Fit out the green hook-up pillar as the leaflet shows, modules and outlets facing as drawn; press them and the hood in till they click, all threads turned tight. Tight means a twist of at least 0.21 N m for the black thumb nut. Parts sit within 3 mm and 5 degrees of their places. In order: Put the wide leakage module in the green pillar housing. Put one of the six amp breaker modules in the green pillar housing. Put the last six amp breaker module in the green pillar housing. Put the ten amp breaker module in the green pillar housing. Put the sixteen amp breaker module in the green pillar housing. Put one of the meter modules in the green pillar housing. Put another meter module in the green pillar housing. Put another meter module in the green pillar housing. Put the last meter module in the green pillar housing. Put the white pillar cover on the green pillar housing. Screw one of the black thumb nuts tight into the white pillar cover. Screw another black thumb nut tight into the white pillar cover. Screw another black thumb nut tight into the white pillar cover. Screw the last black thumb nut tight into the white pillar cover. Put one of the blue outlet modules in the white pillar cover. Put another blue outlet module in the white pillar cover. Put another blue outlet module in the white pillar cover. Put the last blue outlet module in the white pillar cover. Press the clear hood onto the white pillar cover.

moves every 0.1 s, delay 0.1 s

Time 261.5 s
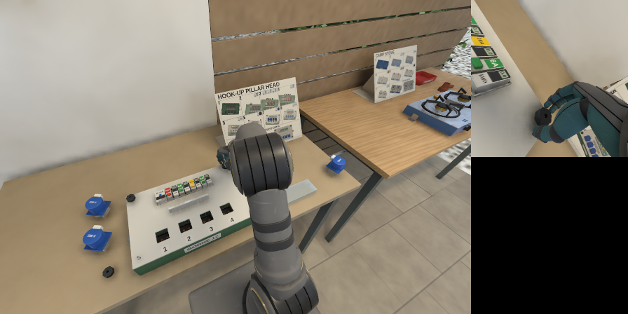C545 R491648390500600500435500576031t512518605i518561605m504561606e511559307

R500499501500502500500t500504500i500495500m500494500
R501499501500502500500t500504500i500495500m500494500
R501500501500504500500t500504500i500495500m500494500
R501500500500508500500t501500500i499500500m500494500
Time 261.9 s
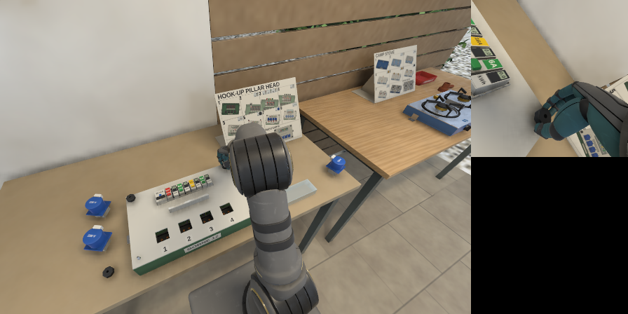C545 R491648390500600500436500577023t512521605i518557605m504555606e511559306

R500500500500513500500t501505499i499496499m500498499
R500500500500523500500t501516495i499490497m500495497
R500500499499531500500t502524492i500485495m500493496
R500500500499537500500t503524491i500485494m500492496e471501483
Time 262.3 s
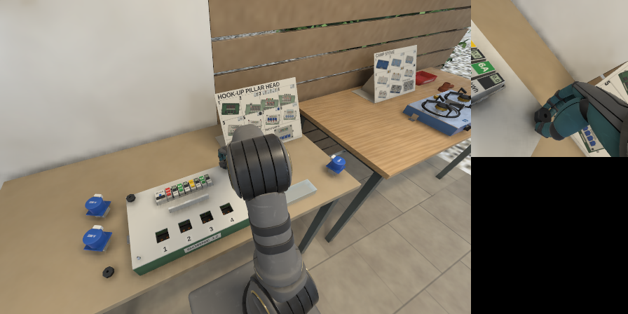C545 R491649390500600500450500587019t512523604i518556605m504553605e510558305

R500500500500540500500t504524491i499484494
R500500500500541500500t504524491i498483494m500491496
R500500500501541500500
R500499501501541499500t505524491m501492497
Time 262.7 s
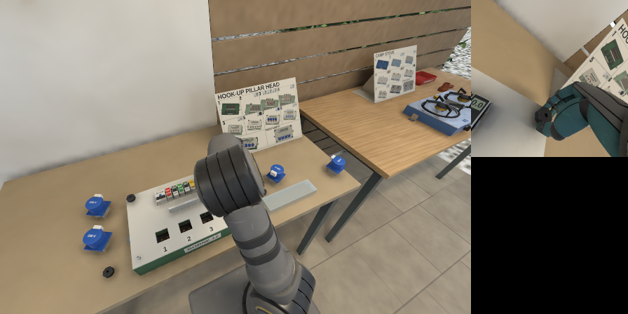C545 R491649390499600498491502600018t511524604i517556605m503553605e499560299

R500499501501541499500
R500498501501541499500e434557482
R499498501501542499500
R499499501501542499500
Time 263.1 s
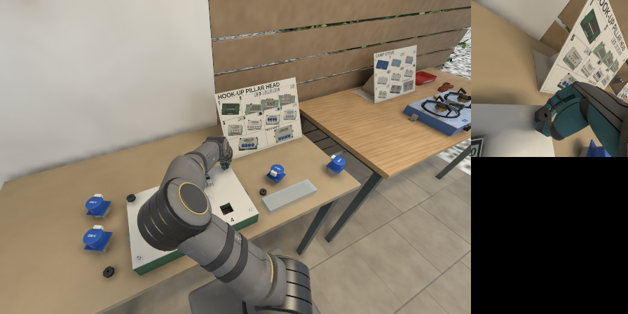C545 R491649390499600499535501594018t512523604i517555605m504553605e479572293

R499499501501542499500
R500499501500541499500
R500499501500541499500
R501499501500542500500
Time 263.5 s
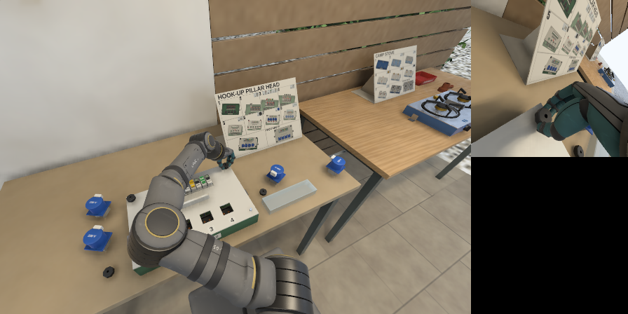C545 R491649390499600500572501569018t509524604i517555605m504554605e467589292

R501499501500542500500
R501499500500542500500
R501499500499542500500t510524491m500490496
R501499500499542500500
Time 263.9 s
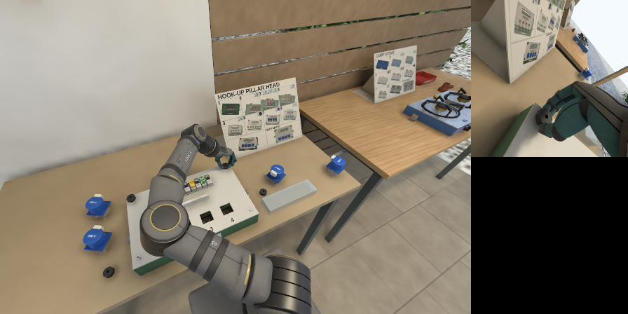C545 R491649390499600501595501531018t506524604i517555605m504554606e466599299

R501499500499540500500t512524491
R501499499499529500500e514510529
R501499499t515524490i499485494m500489495
hold
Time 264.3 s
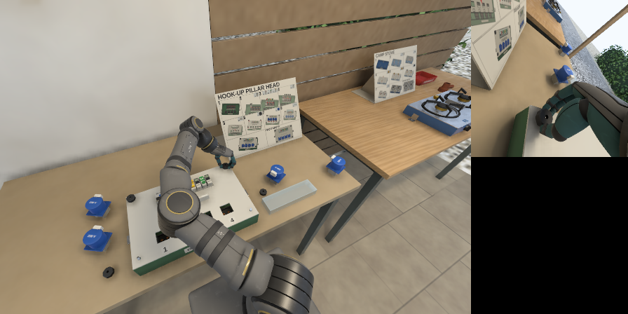C546 R491649390500600500600500491018t505524603i518554605m504555606e470603311

R500499499500503500500t517525490
R500499500500499500500
hold
hold
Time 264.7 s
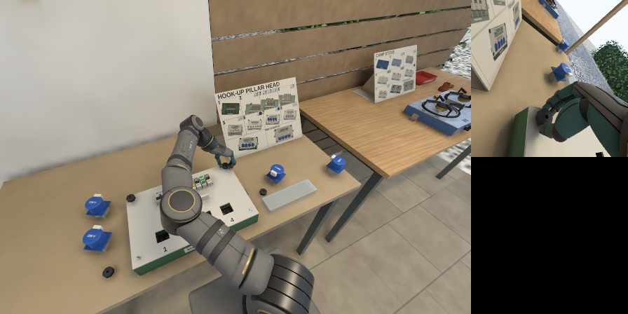C545 R491649390500600500600500490018t506524603i518554605m503554605e471603312

Rt518526490
hold
Rt510514497i499493498m500495498
R501498500t499500500i500499500m500499500
Rt500499500i500501500m500501500
R501497500t500499500i500501500m500501500
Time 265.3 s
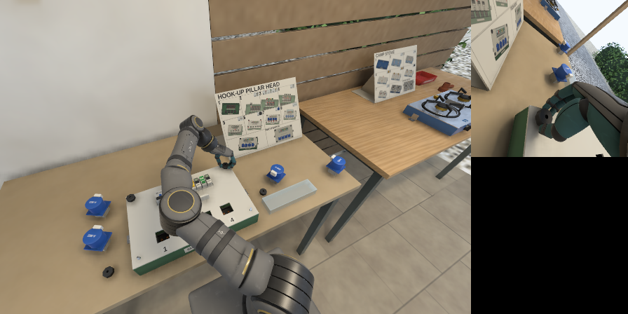C545 R491648390500600500600500492019t505523604i518554605m503555606e470603311

R500496500t501498500i500502500m500502500
R500494500t501498500i500502500m500503500
R501488500t504491500i500509500m500508499
R501480500t505492501i499511500m500509500
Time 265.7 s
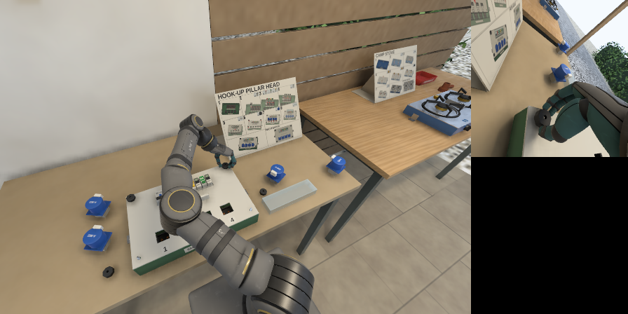C545 R491647390500600500600500491024t505521604i518557605m503557606e471603312

R501478500t506494501i499508500m500507500
R501484500i500502500m500503500
hold
Ri500499500
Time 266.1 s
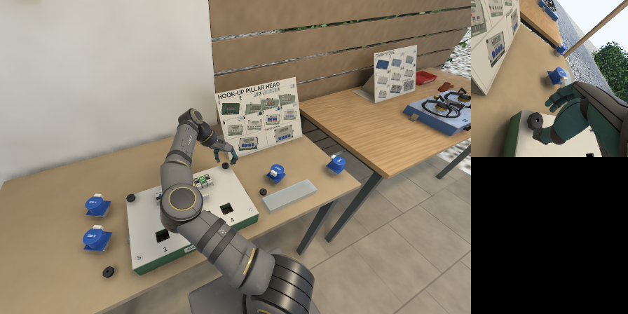C545 R491642390500600500600500491040t511513605i518566605m503566606e471600312

Rt501500500
hold
hold
R496494498500497500500t501497500i500503500m500503500
R489489494500492500500
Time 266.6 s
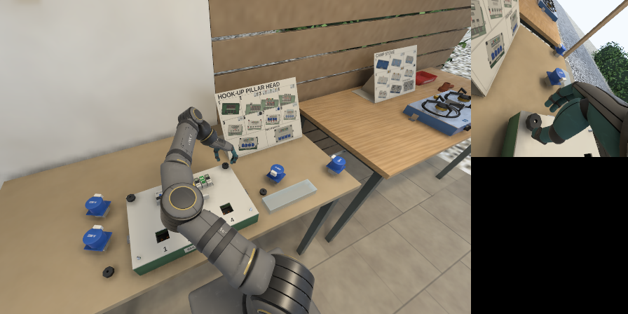C545 R491641390500600500600500491040t512513605i518566605m503566605e472600312

R472489485500482500500
R456493476500471500500
R444496469500463500500e477491439
R439498466500459500500e481492435
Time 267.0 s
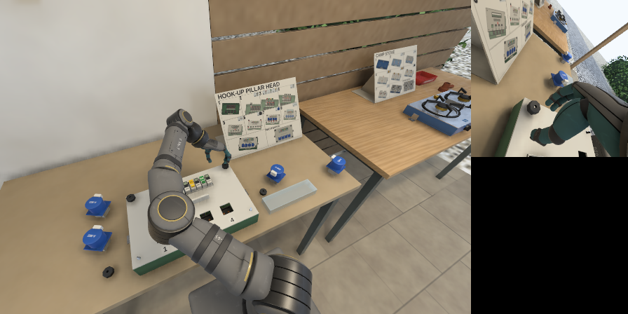C545 R481638385499600500599500512045t513510605i518568605m503568605e468597304

R437499465500458500500
R436500465500458500500
R436500464500458500500
R436500464500458500500
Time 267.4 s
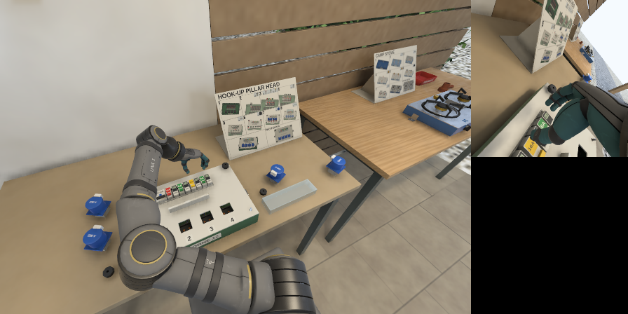C545 R459638373500600500580500560046t513510605i518568605m503568605e463594280

R436500465500457500500e505490455
R436500465500457500500
R437499465500457500500
R436499465500458500500
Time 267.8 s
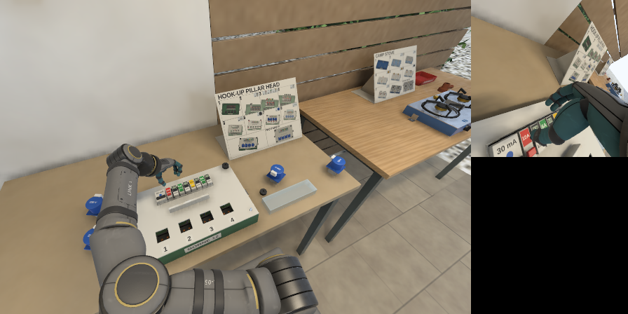C545 R438638361500600500544500590046t513510605i518568605m503568605e465590267

R437499465500458500500
R436500465500458500500
R436500465500457501500e509488492
R436499465499457501500e507489498
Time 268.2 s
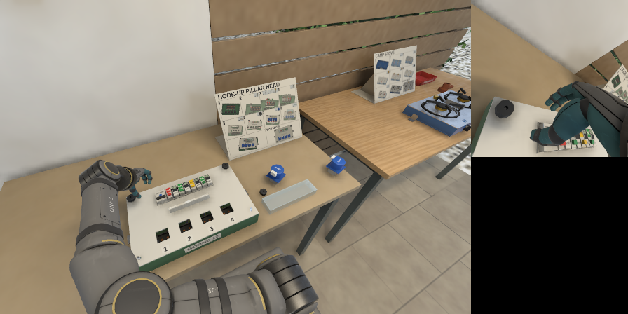C545 R420638351501600500505500600046t513510605i518568605m503568605e468587262

R436499465500457501500
R436499465500458501500
R436499466500458501500
R436499466499458501500
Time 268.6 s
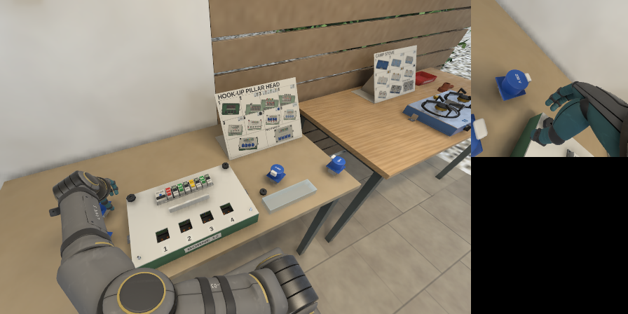C545 R400638340501600500459500591046t513510605i518568605m503568605e470584263

R436499466499457501500
R439500467499459501500
R451502475500466501500
R467504483500476501500
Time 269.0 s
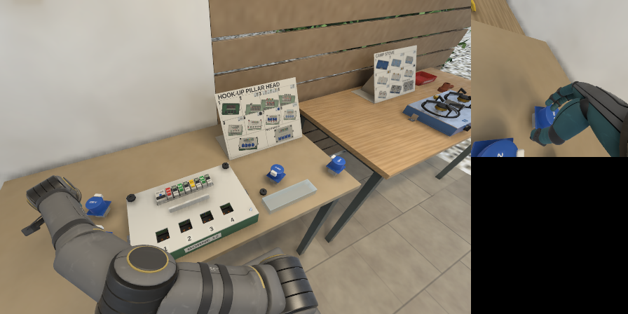C545 R380639329501600500423501564046t513510605i518568605m503568605e468584271

R482504492499486501500
hold
hold
hold
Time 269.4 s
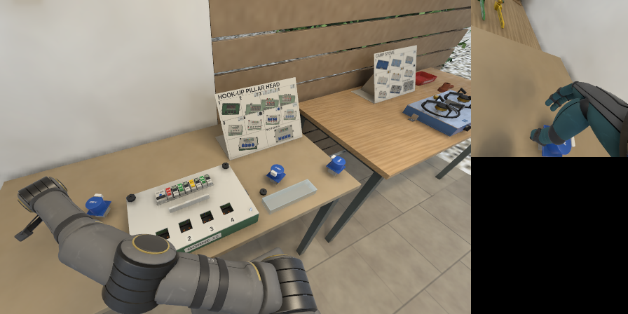C545 R373640325501600500413501550046t513510605i518568605m503568605e466587277

R501500501500500501500
hold
hold
hold
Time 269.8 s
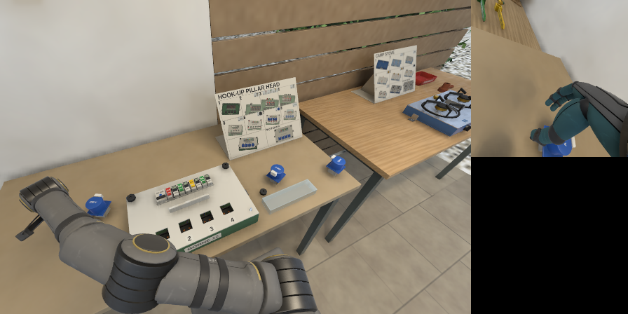C545 R373640325500600500413500550046t513510605i518568605m503568605e466587277

B499500500
B493496500
B481490500
B467484501
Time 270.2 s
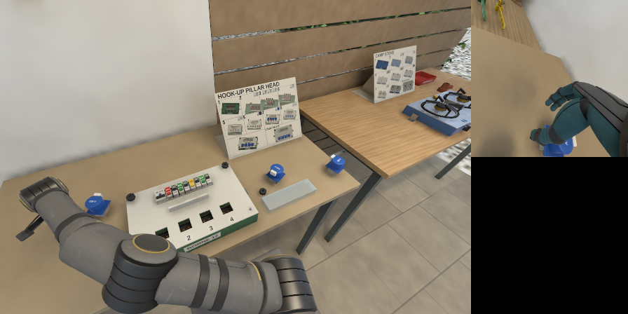C546 R374640325500600500413500550046t513510605i518568605m503568605e466587277

R503497498 B457479501
B450476501
B447474501
B448475502
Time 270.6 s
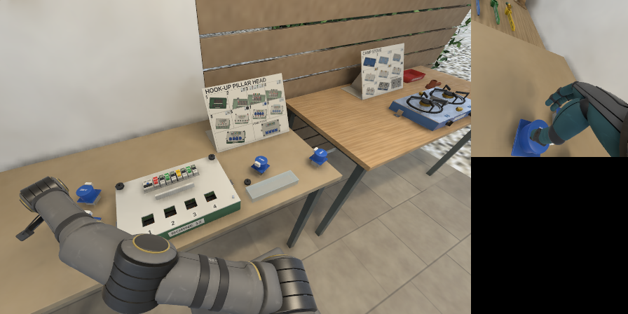C545 R373640325500600500413500550046t513510605i518568605m503568605e466587277

B454477502
B464482501
B476488500
hold
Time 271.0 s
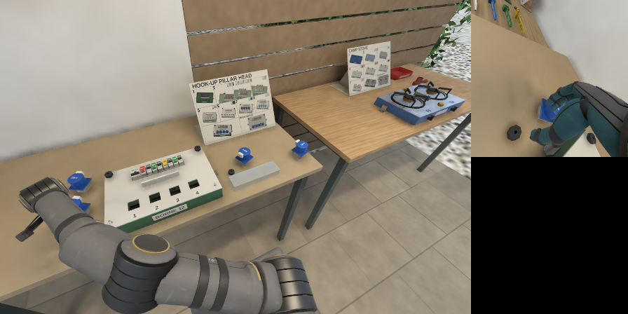C545 R373640325500600500413500550046t513510605i518568605m503568605e464587278

hold
hold
hold
hold
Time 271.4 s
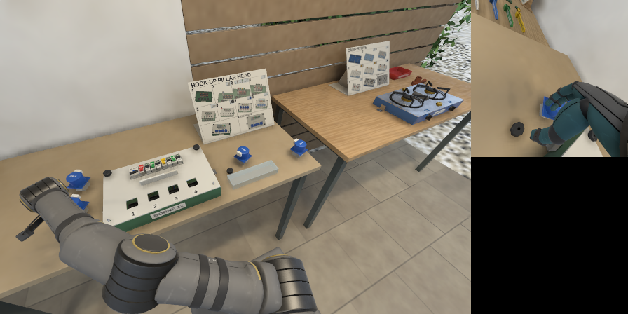C545 R373640325500600500413500550046t513510605i518568605m503568605e466587277

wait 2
R501501501
R501504501
R501517501
R501530501
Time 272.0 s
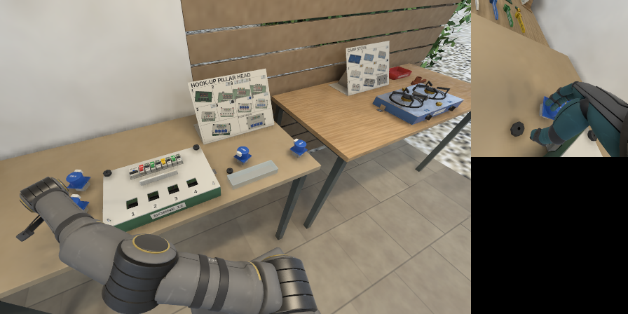C545 R373640325500600500413500550046t513510605i518568605m503568605e466587277

R501540501
R501541501
R501532500
hold
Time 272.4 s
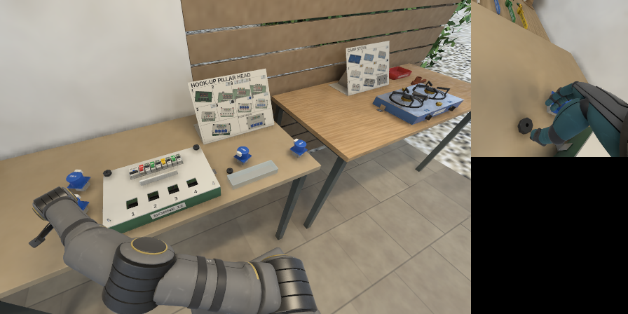C545 R373651325500600500413500550046t513510605i518568605m503568605e465590277

R501507500
hold
hold
hold
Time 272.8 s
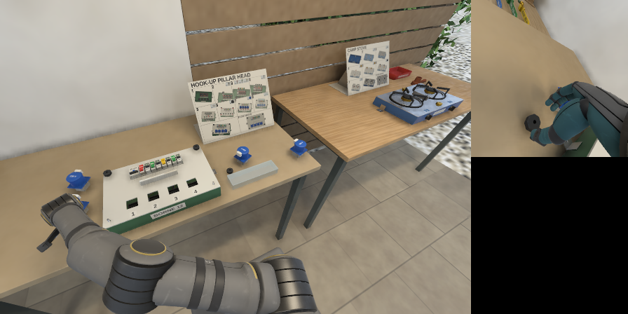C545 R373656325500600500413500550046t513510605i518568605m503568605e464591277

hold
hold
R501499501
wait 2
R501510500t500506500i500495500m500495500
R501521500
R501526500i500495500m500495500
R501523501t500505500i500495500m500495500
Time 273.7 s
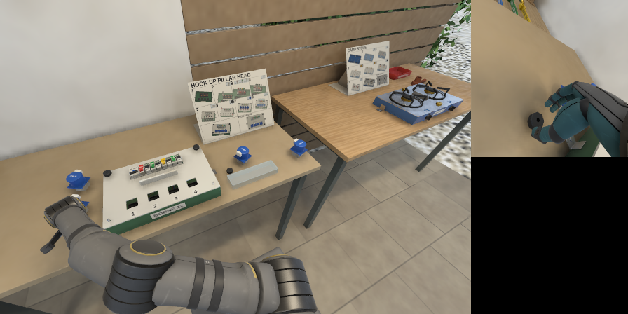C545 R374661325500600500413500550036t513515605i518564605m503564605e464593277

R501515500t500504500i500495500m500495500
Rt500504500i500495500m500495500
Rt500504500i500495500m500495500
Rt499505500i500495500m500495500
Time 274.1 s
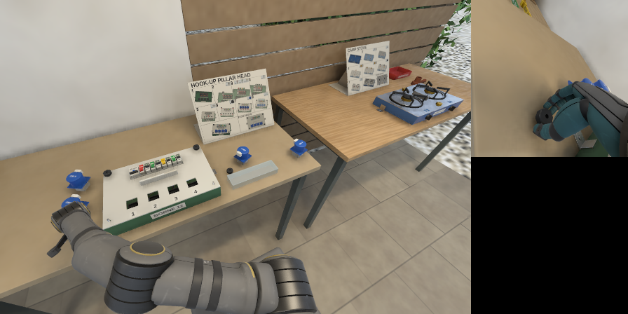C545 R374664325500600500413500550027t513519605i518559605m503559605e463594277

Rt499505500i500495500m500495500
Rt499500500i500499500m500495500
Rt500504499i500498499m500499499
Rt501511497i500495498m500498498
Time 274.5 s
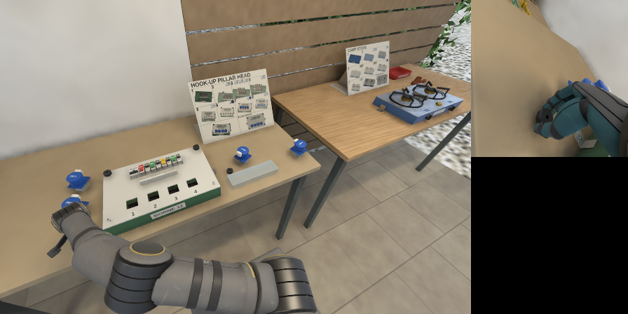C545 R374664325500600500413500550023t512520605i518556605m503555606e463594277

Rt502518495i500491498m500496498
Rt502517495i500491498
R501499501i499490497m501494498
Ri499489497m501493498
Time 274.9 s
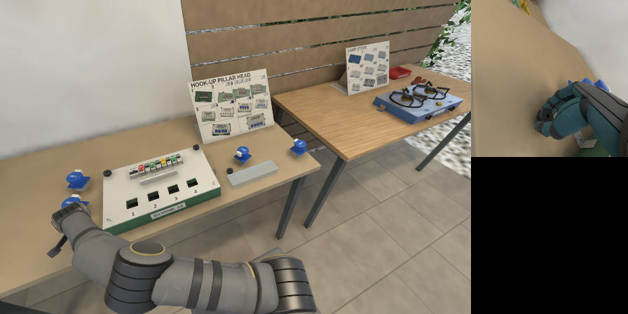C545 R374665325500600500413500550020t513523604i518555605m503556605e463594277

hold
hold
R500486501
R500470501
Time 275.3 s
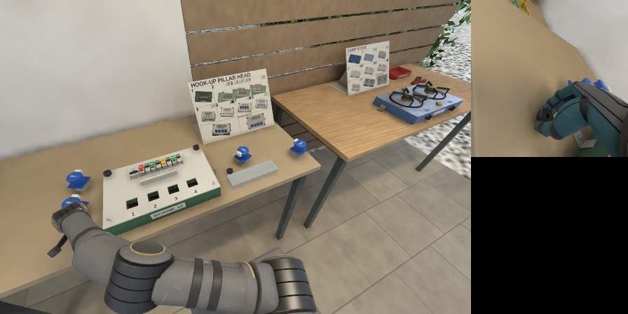C545 R374664325500600500413500550019t514523604i518555605m504555605e463594278

R500451500
R504439501500498500500e509478497
R516438503500493500500
R532445507500487500500
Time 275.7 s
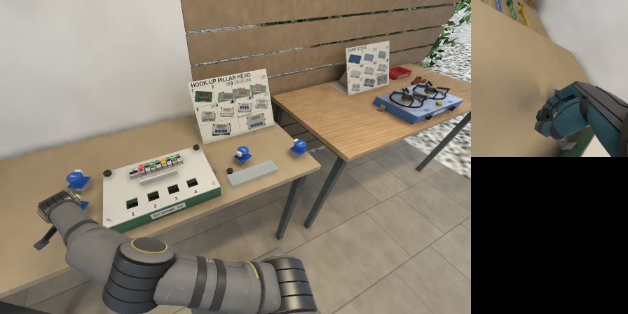C545 R374650325500600500413500549019t514523604i518555605m504555605e465589277

R550462511500482500500
R561479512500480499500
R559491510500482499500
R549497507500485499500
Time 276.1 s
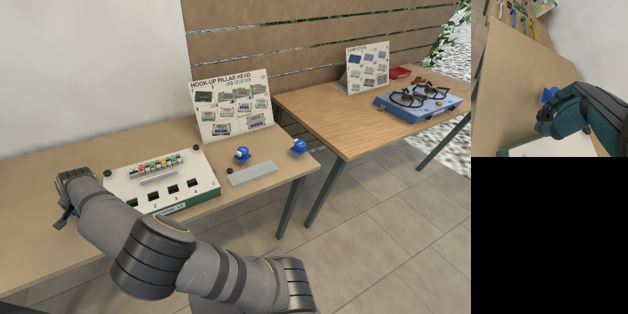C545 R388638329499600500405499532019t514523604i518555605m504555605e475574278

R532500504
R517500503
hold
hold
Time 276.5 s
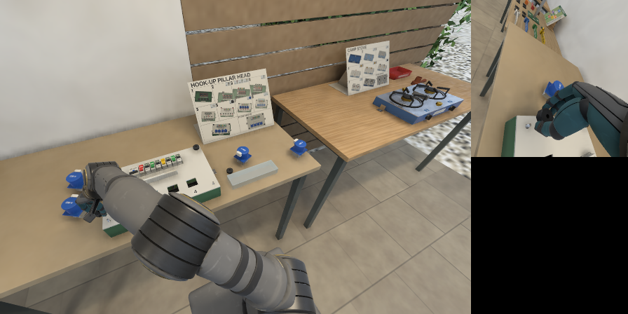C545 R398638330500600500403500523019t514523604i518555605m504555605e483565282

hold
hold
R501502501
R501504501
R502511501
